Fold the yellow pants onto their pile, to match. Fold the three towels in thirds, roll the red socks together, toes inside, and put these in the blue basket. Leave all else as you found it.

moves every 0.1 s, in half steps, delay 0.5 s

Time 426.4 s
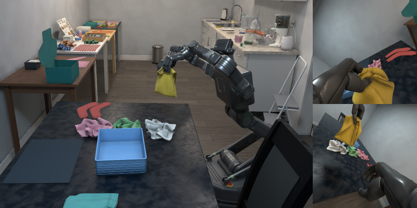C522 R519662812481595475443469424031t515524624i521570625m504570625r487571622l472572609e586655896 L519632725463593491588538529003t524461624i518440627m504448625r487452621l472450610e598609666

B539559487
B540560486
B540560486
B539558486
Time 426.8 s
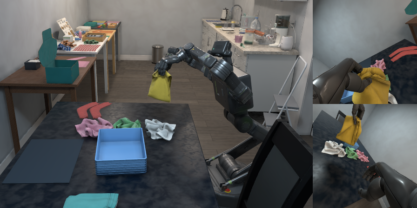C522 R513662795481595476441469426031t515524624i521570625m504570625r487571622l472572609e582655879 L510632707463593493589537527003t524461624i518440627m504448625r487452621l472451610e588609648

B537555487
L506496503500500500500 B535552488
L502498498 B530546489
B526540491
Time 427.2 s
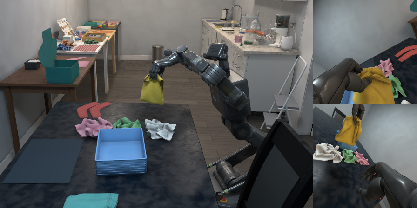C522 R504662773480595476438469428031t515524624i521570625m504570625r487571622l472572609e576655854 L497632686463593494590537523003t524461624i518440627m504448625r487452621l472450610e573609624

B522533492
B517525494
B511517496
B505509498
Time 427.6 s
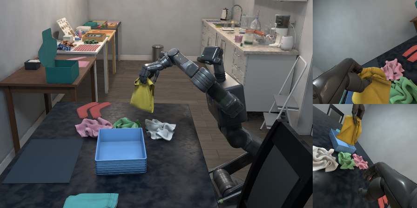C522 R493662753479595477435469431031t515524624i521570625m504570625r487571622l472572609e569655831 L484632666463593496591537520003t524461624i518440627m504448625r487452621l472450610e557608601

hold
hold
hold
hold
